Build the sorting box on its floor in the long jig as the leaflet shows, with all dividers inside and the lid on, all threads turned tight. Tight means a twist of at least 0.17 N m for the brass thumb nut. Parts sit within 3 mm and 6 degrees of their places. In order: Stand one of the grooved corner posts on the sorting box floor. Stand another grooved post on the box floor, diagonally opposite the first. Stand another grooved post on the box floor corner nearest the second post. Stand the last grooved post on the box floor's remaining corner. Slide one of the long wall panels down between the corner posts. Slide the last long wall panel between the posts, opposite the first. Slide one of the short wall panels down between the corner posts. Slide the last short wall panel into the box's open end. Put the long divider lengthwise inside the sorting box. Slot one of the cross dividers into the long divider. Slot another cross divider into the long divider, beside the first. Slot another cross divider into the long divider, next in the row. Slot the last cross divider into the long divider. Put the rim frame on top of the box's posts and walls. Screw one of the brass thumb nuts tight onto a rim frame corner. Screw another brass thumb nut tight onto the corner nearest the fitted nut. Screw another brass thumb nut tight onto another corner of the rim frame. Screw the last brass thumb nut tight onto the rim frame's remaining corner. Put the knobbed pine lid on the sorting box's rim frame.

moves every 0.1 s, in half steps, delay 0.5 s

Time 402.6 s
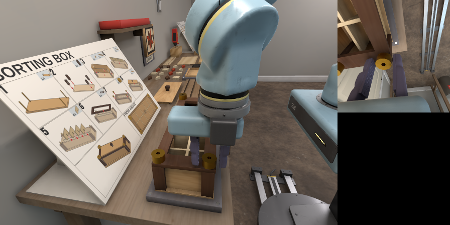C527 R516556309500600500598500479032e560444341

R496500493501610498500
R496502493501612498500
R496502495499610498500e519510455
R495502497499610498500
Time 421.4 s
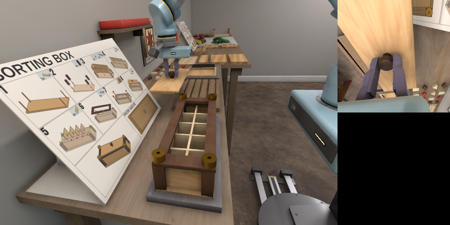C527 R498547407500600501403499523022e551448362

R517500391
R516500394
R516500394
R515504411
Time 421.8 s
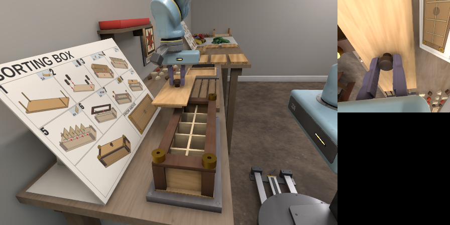C527 R501547383499600501403499523022e557444347

R509510442
R505510472
R501506489
hold
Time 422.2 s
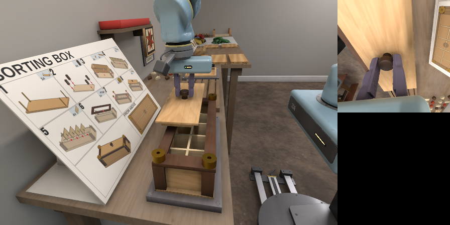C527 R505546359499600502403499523022e564443334

hold
hold
R502506501
R502512501
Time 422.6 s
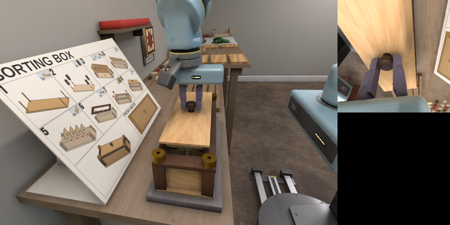C527 R506548348499600501403499523022e566444330

R500512500
R500510500
R500510500
R500510500
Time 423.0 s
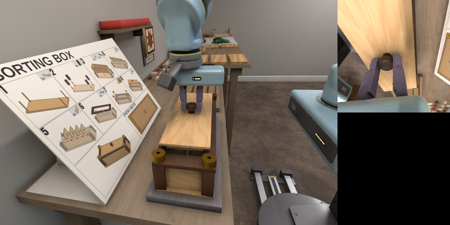C527 R506549348499600501403499523022e566444330

R500506500
hold
hold
R500502500
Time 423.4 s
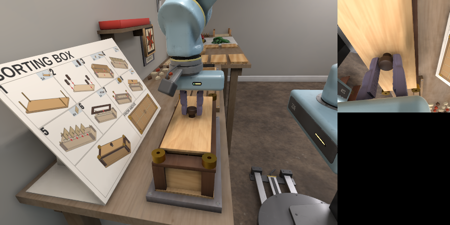C527 R506552348499600501403499523022e564445330

R500504500
R499506498
R499504498
R500504500
R500504500500500500500
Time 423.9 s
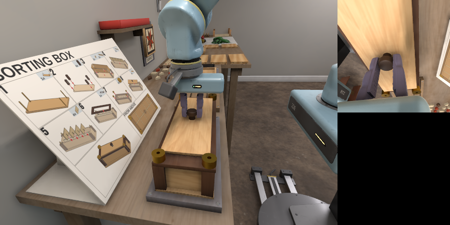C527 R507553348499600501403499523022e564446329

hold
hold
R500504500500500500527
hold
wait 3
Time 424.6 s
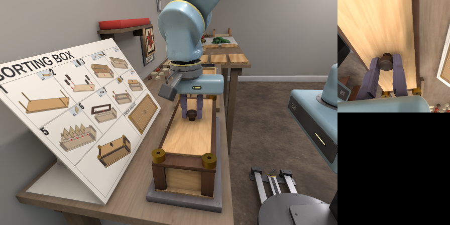C527 R506553348500600501403499523022e563446329

hold
R498486501
R492460502
R494434510
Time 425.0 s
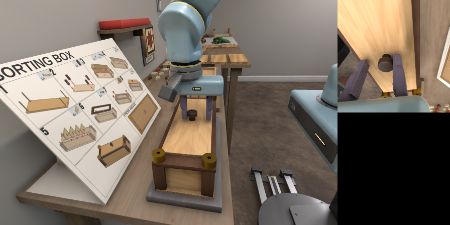C527 R506554348500600501403499523049e563446329

R505418524
R518424543
R529444567
R533460580
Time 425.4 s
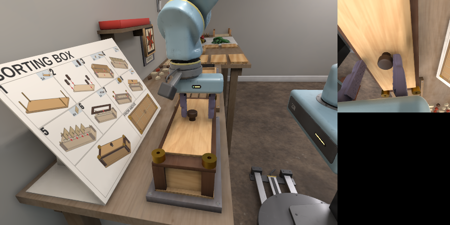C527 R506550348500600501403499523049e565445330

R534466584
R530472571
R522480550
R512488528
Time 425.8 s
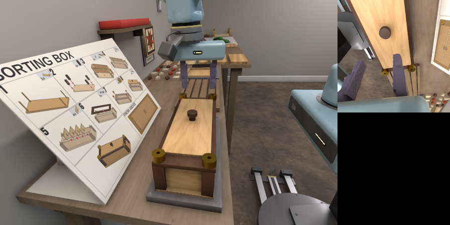C527 R509534357499600501403499523049e573436337

R503496512
hold
hold
hold
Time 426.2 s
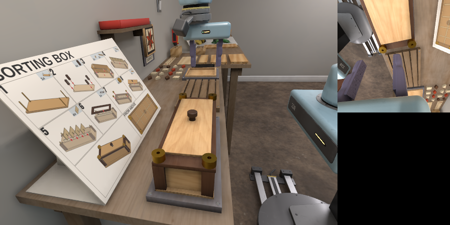C527 R516528372500600501403500523049e578430346

hold
hold
hold
hold
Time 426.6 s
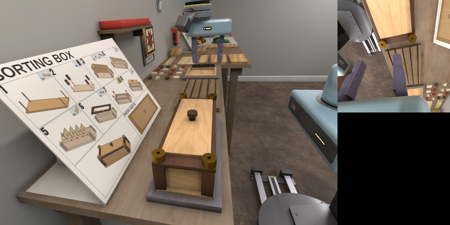C527 R516528374500600501403500523049e578430347

hold
hold
hold
hold
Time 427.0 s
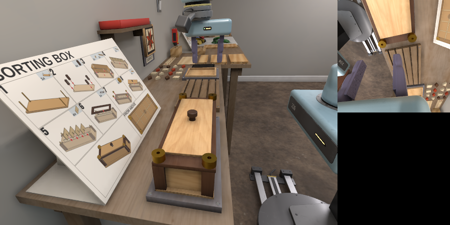C527 R516528374500600501403500523049e578430347

hold
hold
hold
hold
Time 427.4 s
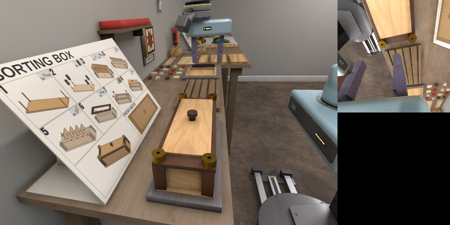C527 R516528374500600501403500523049e578430347

done
